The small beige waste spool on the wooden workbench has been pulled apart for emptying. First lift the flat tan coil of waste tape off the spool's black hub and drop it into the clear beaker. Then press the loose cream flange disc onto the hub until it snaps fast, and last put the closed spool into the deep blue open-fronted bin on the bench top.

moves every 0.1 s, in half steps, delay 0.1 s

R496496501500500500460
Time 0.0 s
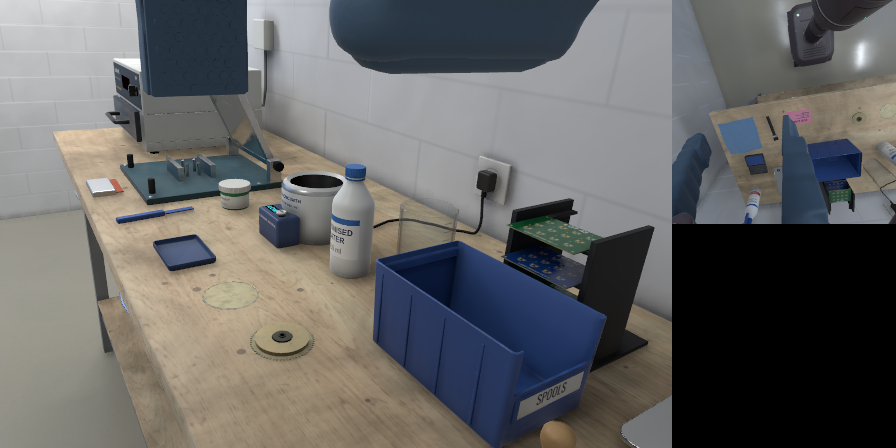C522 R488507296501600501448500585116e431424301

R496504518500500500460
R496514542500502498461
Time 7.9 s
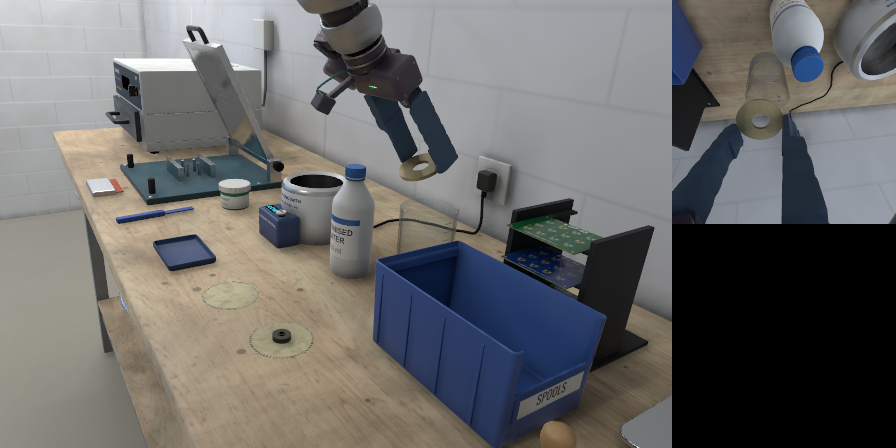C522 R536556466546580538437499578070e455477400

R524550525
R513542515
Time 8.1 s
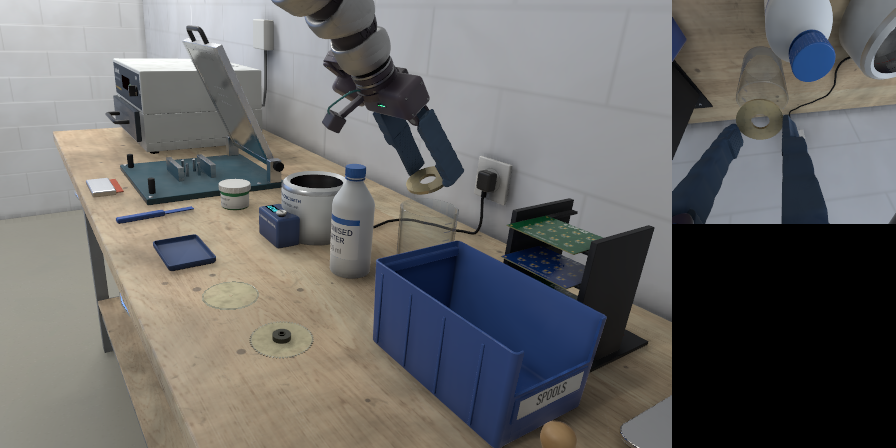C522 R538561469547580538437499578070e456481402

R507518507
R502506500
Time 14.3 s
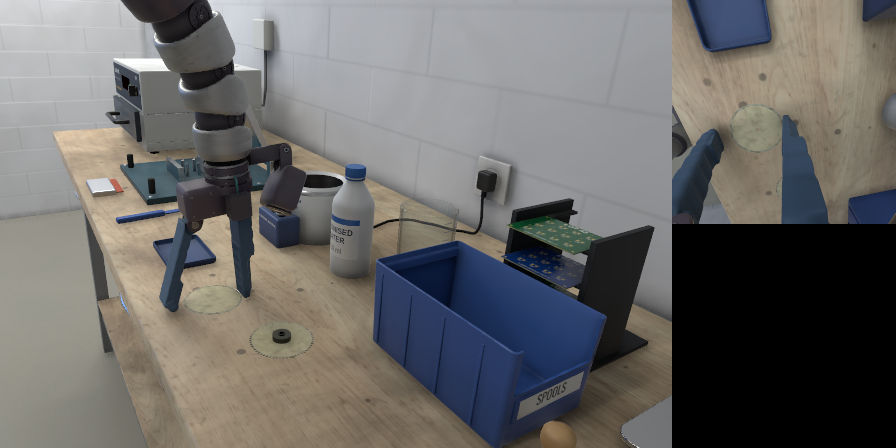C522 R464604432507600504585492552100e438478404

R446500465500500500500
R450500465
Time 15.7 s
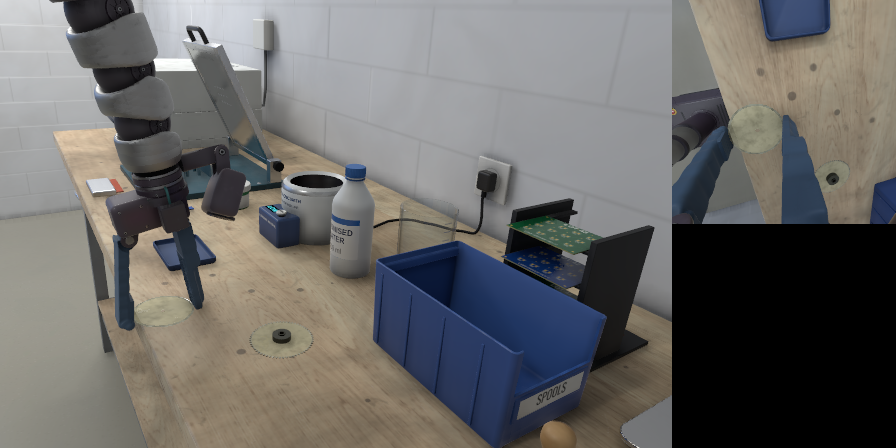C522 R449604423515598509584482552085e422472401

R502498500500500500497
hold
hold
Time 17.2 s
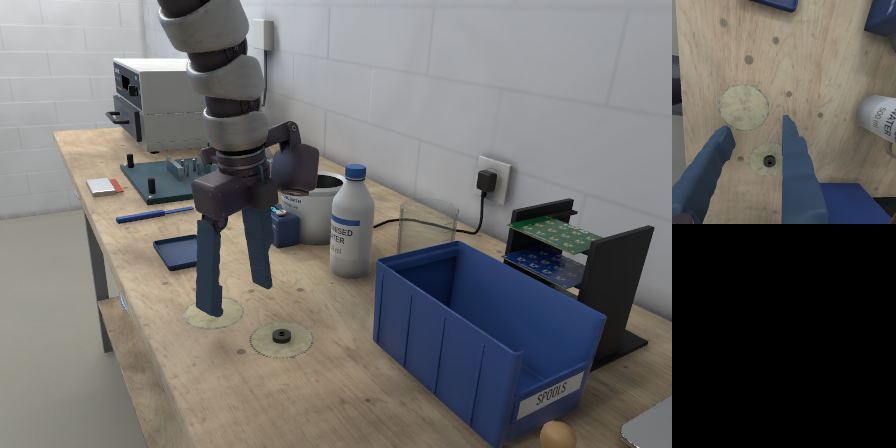C522 R476596425509599513561484577082e445471388

hold
R494500499500506502518
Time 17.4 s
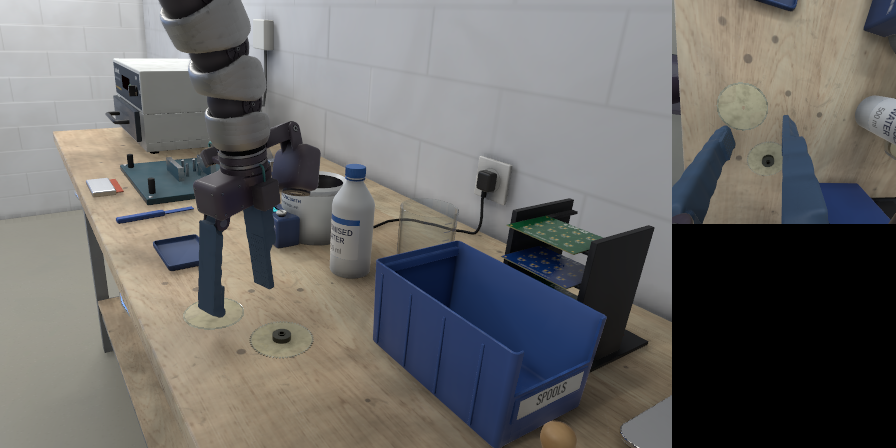C522 R476596425510599513561484577082e445471388

R492504498497512504500
R490506498495518503500
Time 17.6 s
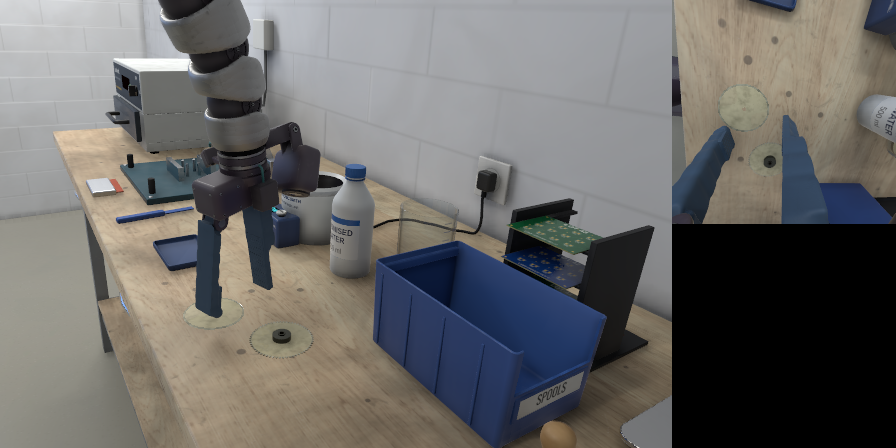C522 R475596425509599512564485576089e445471389

R488506498495522505500
R486508499497524505500
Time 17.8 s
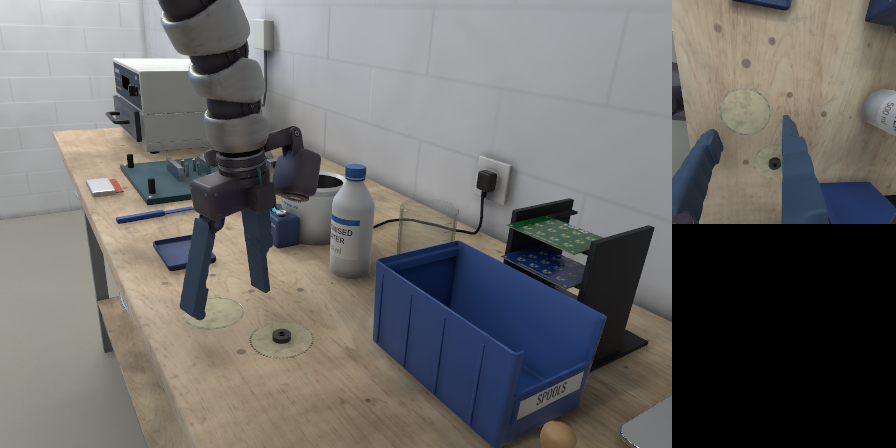C522 R473598425508599509571488569100e444472392

R484510497495524505500
R485510495495522505500
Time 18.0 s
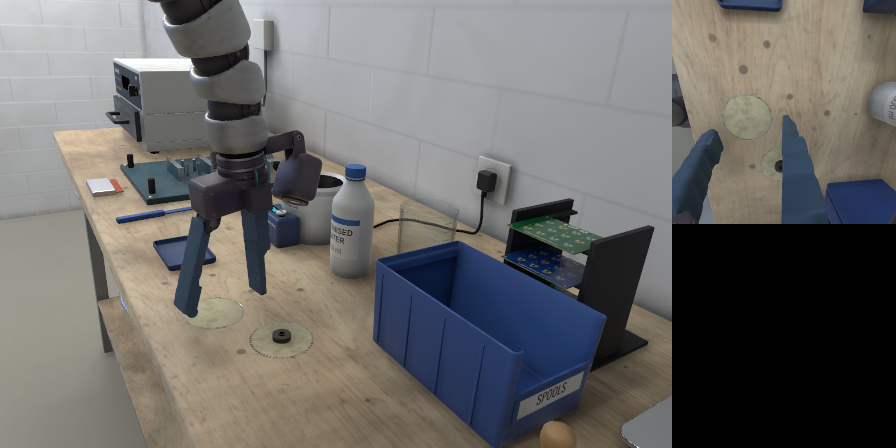C522 R473599425507600507576490564100e444472393

R487510495495520503500
R489512496495516503500
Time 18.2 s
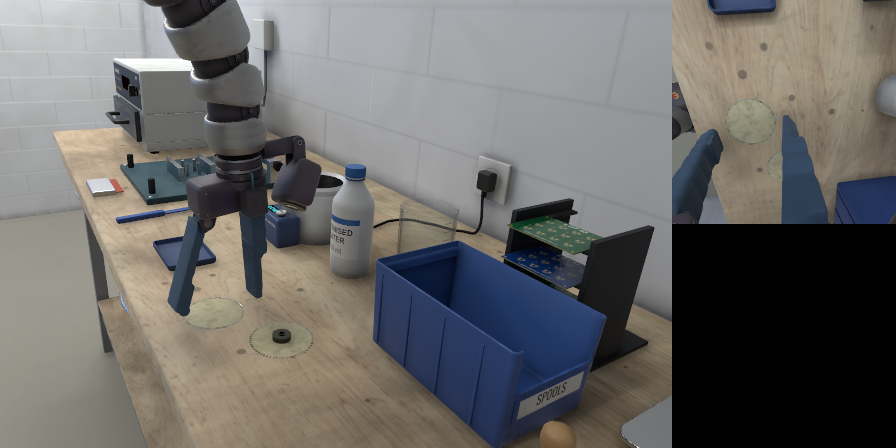C522 R471600425506600504582493556100e443474396

R491514496498510502500
R496514497
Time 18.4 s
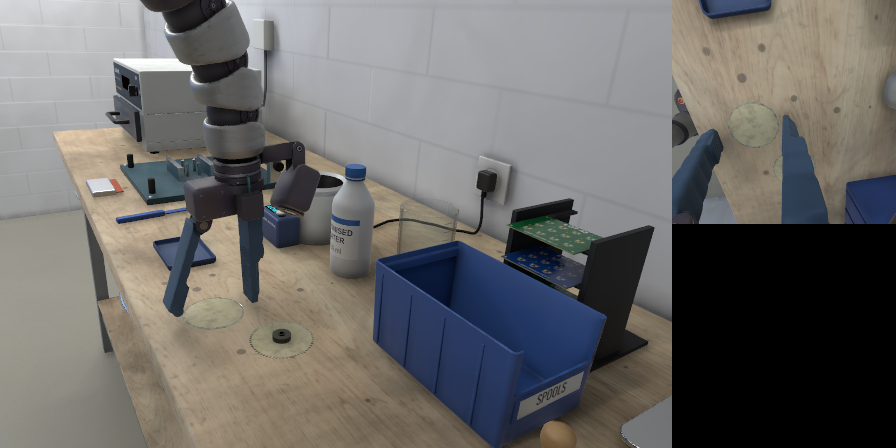C522 R470602424505600503584495553100e443475397

R498512498
R498506498
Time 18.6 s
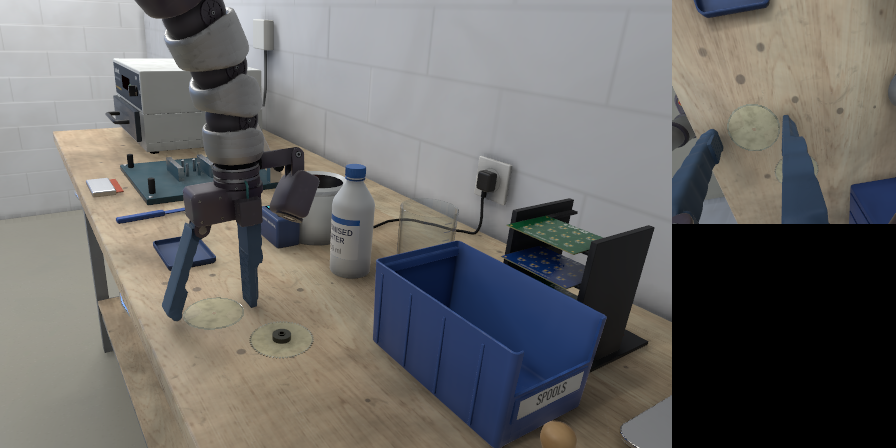C522 R470604424505600503585494553100e443477398

hold
hold
R482500488
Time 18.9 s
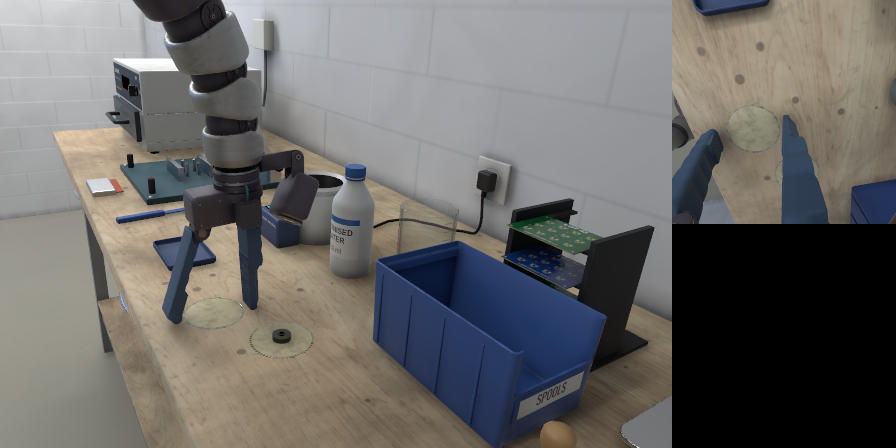C522 R470604424505600503585494553100e443477397

R464500476
R448500465500500498500
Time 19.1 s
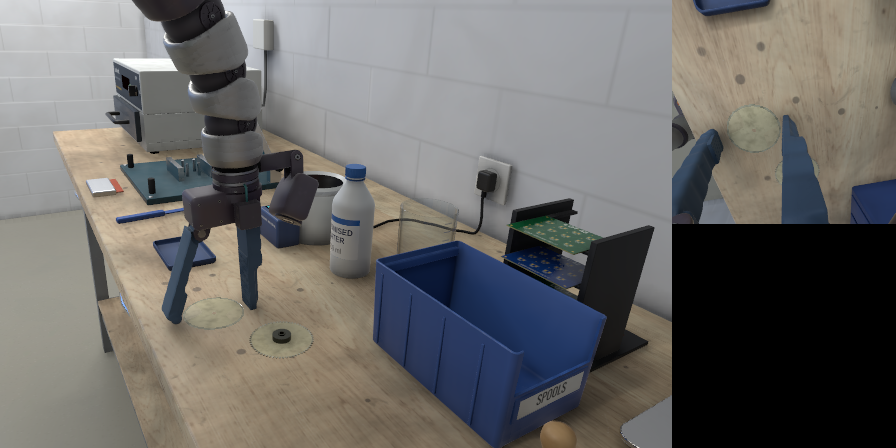C522 R468604423505600503585494552100e441476397

R446500465
R448500465500500500500
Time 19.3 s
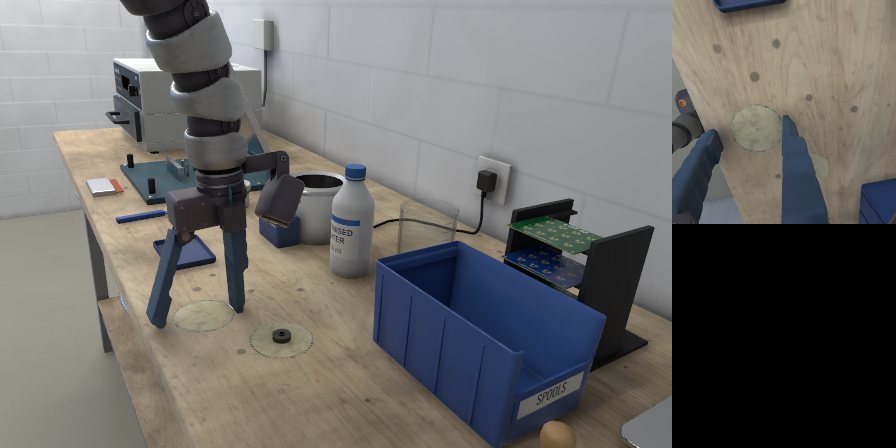C522 R462604419507600504585492552100e437473395

R458500475500500498500
R475500485506500491500
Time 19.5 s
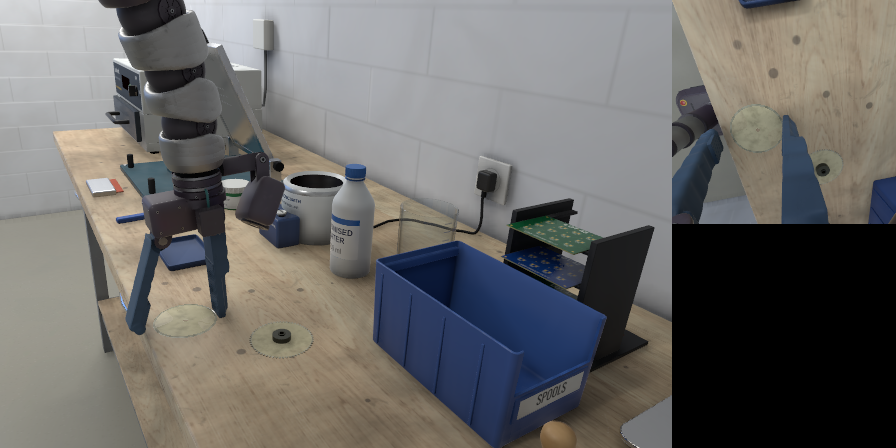C522 R458604417507600504585492552100e435473395

R491500494509500485500
R497498495506500491500
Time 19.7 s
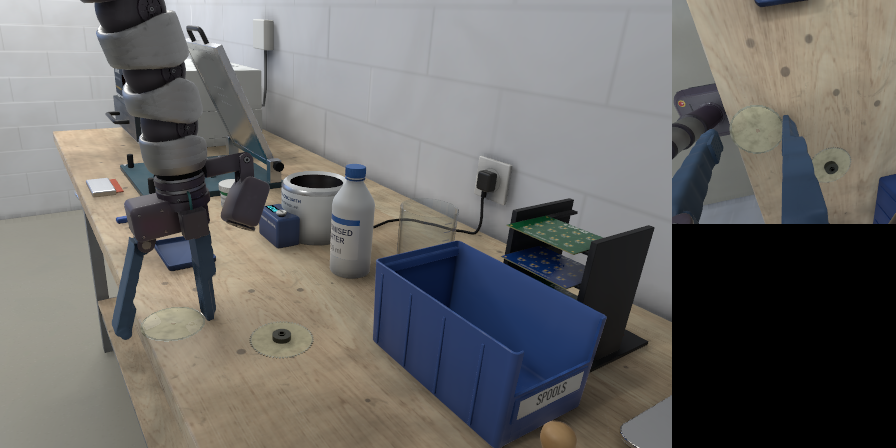C522 R455604416511599506585488552100e432472394

hold
hold
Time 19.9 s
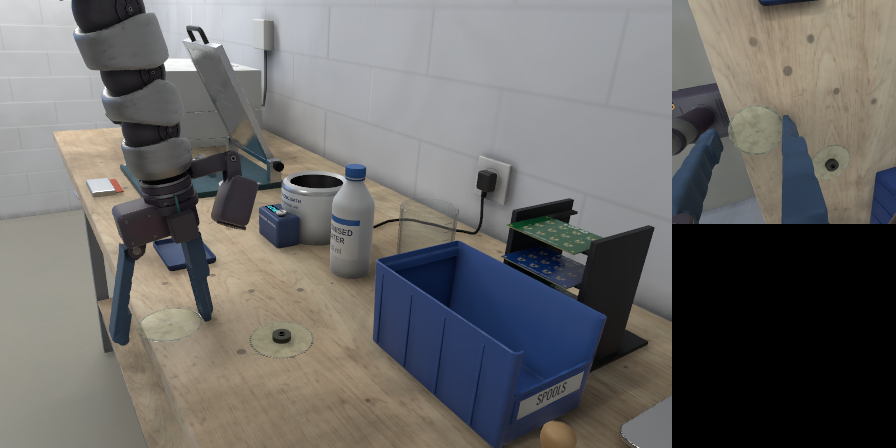C522 R455604415515598509584482551100e429471394

R500498498500500500482
hold
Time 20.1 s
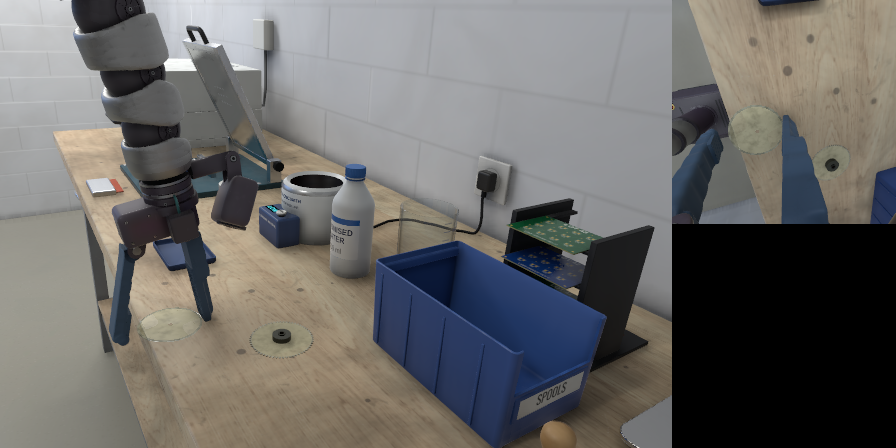C522 R455604415515599509584483552100e429471394

hold
hold
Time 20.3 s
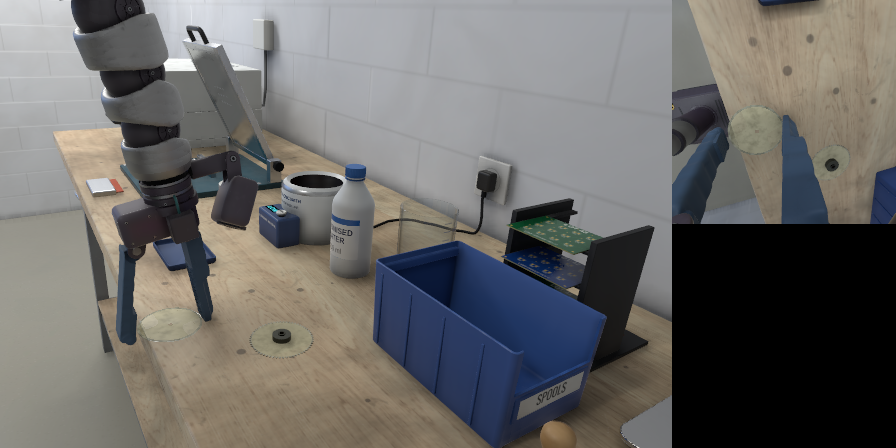C522 R455604415515598509584482551086e429471394

R500498500
R500498500500500500495
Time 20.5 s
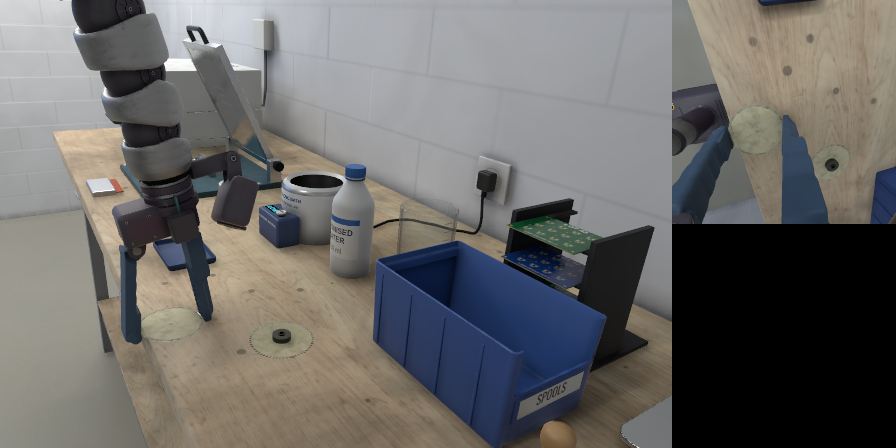C522 R455604415515598509584483551085e429471394

hold
hold
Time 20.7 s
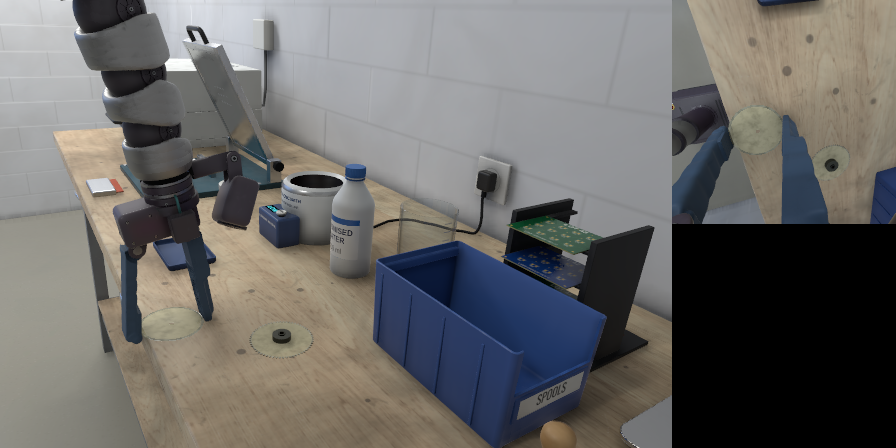C522 R455604415515599509584483551085e429471394

R500486498500498500500
R502472500500496500500
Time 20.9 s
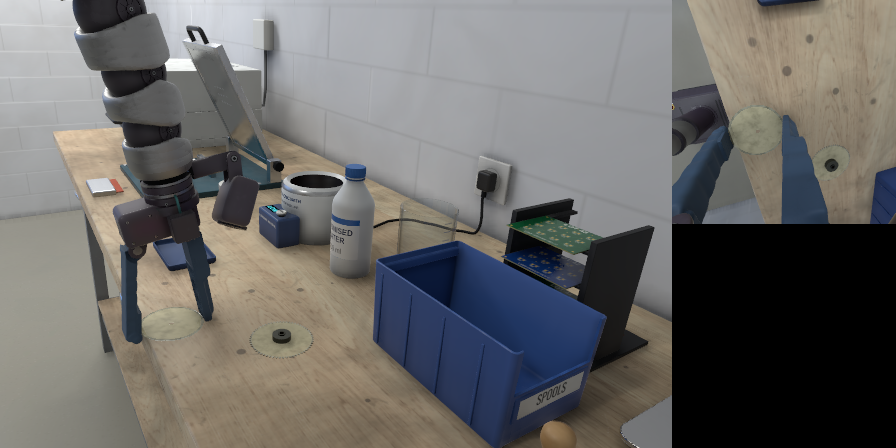C522 R455603415515598509584483552085e429471394

R509458504500492500500
R522452511498486500500
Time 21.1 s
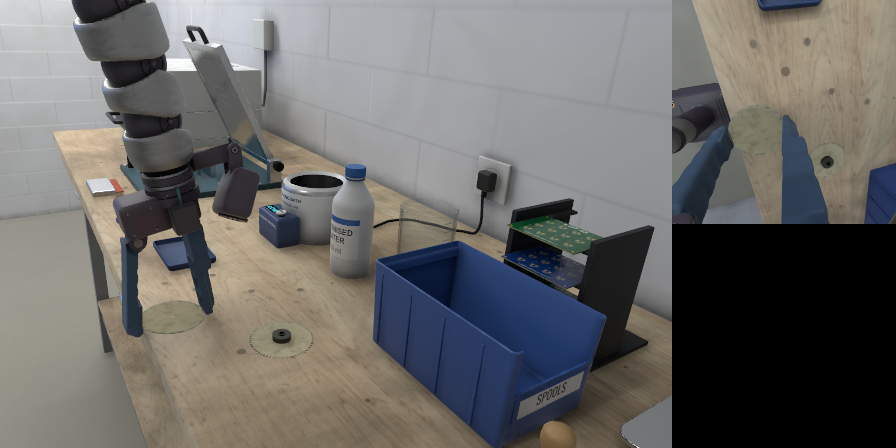C522 R455600416514598510583483553085e429469393

R545466521498480502500
R567486534500478500500
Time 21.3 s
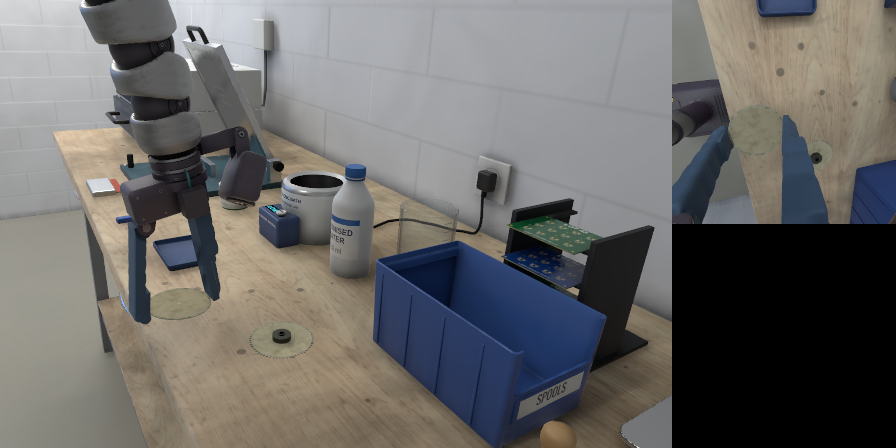C522 R459595417514599510579483559085e430465391

R573500533500480500500
R565502531502484498500
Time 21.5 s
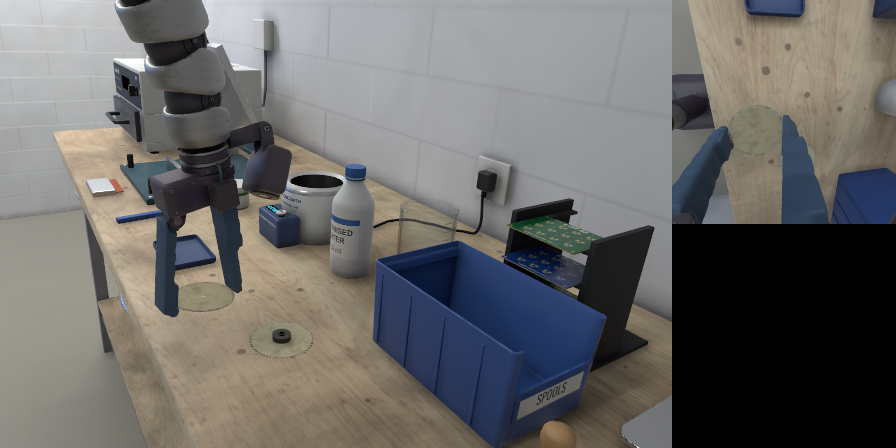C522 R467595421511599510574485565085e436466390

R550500524503488496500
R536502515501490496500
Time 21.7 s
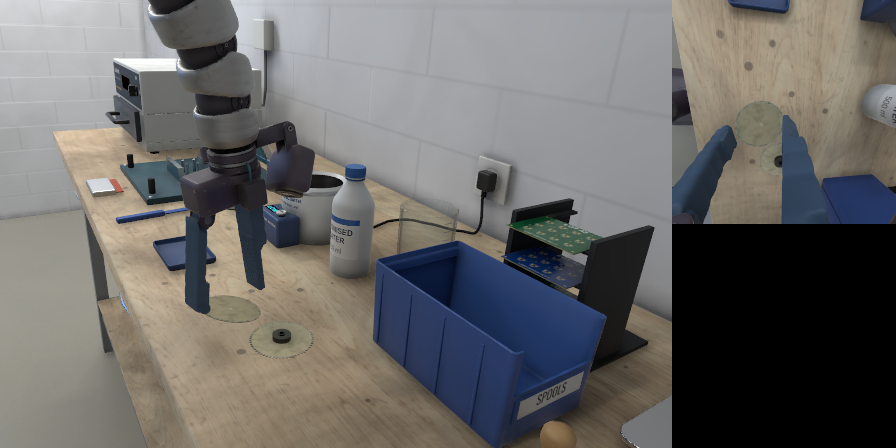C522 R474595424510599511570485569080e442469389

hold
R504496503
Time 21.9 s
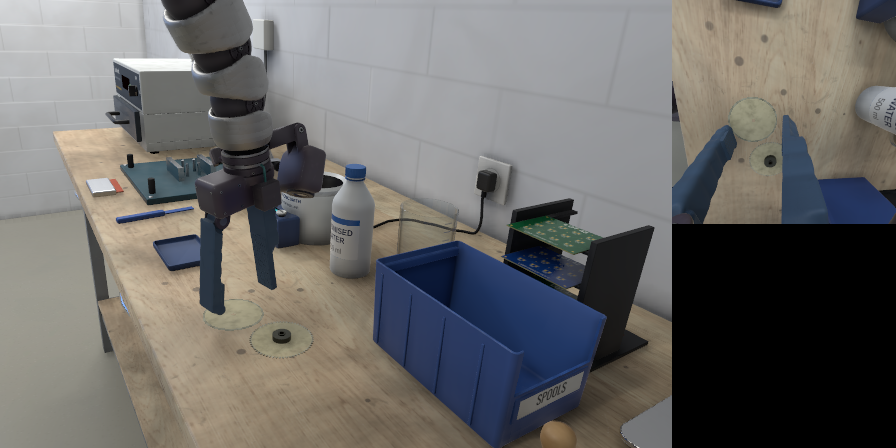C522 R477596426511599511568485572080e445471390

R498496500502500498500
hold
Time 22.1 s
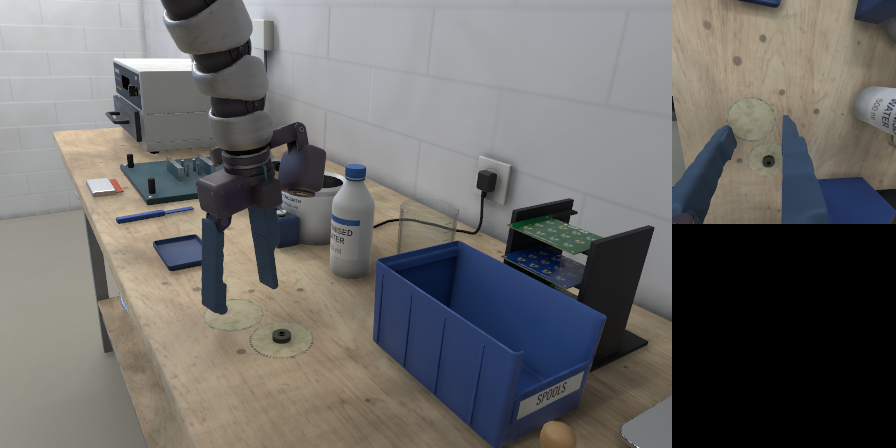C522 R477596426511599511568484572080e445471390

hold
R498500498498506502520
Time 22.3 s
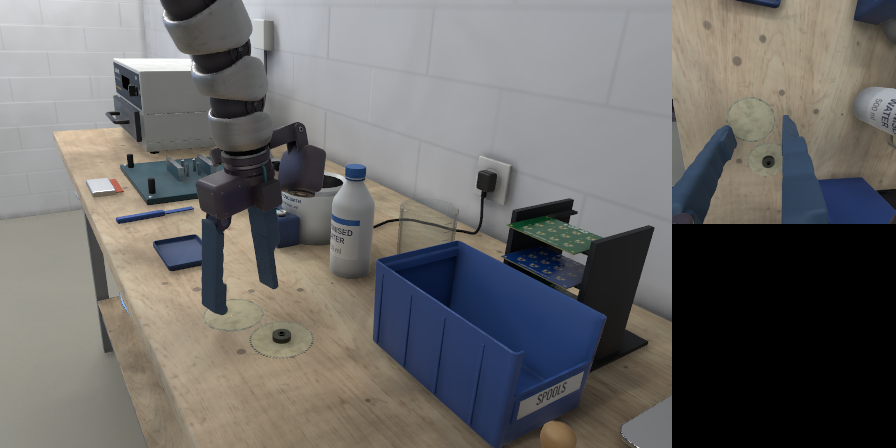C522 R477596426511599512568484572080e445471390

R499506496497514505500
R499510494496518507500
